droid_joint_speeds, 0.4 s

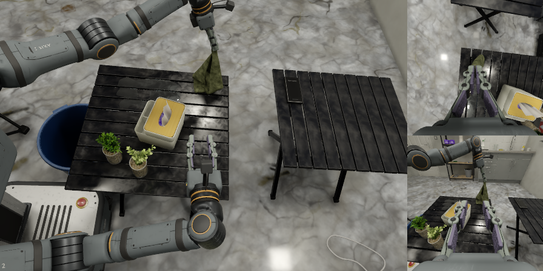R joints 45 -14 69 69 -91 115, 592 118 805, -4 98 -17, 100 4 0, 34. L joints 69 38 34 29 -91 -25, 649 561 719, 37 -8 -93, 7 -99 12, 2. Torso joints 399. Camera 540 -233 1470, 8 49 -87, 100 -1 8

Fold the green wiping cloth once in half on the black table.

[-0.05, 0.05, -0.01, 0.04, 0.01, -0.06, 0.68, -0.03, 0.00, 0.21, 0.08, -0.21, 0.14, 1.00, 0.000]
